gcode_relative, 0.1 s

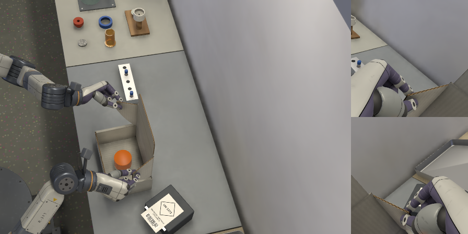R 623 -278 182, 71 48 -52, 56 -83 1, 0, tips 16 42 124, 17 55 126, 7 45 63, -11 43 56, -22 42 51. L 626 -22 182, 71 -49 -51, -57 -82 0, 0, tips 15 -41 124, 16 -53 126, 6 -45 63, -10 -43 56, -22 -42 50. Camera 488 -866 1503, 20 49 -85, 97 -25 8

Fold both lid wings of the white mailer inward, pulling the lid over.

T1 G91 G1 X-2.1 Y5.7 Z-0.1 A0.4 B-0.5 C-1.7 S0.0
T1 M100 (thumb) -1.1 0.7 -0.7
T2 G91 G1 X-2.7 Y-6.6 Z-0.2 A0.0 B-0.5 C1.8 S0.0
